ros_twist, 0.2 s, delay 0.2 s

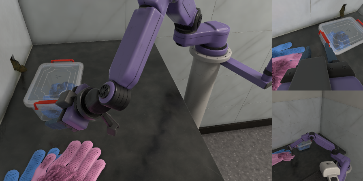R 635 39 96, 43 -67 -60, -70 -67 25, 50. Camera 680 451 495, -44 -62 -65, -83 56 2

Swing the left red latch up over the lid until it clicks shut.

twist: {linear: {x: -0.029, y: 0.083, z: 0.121}, angular: {x: 0.00, y: 0.00, z: -0.04}}
gripper: {position: 0.090}
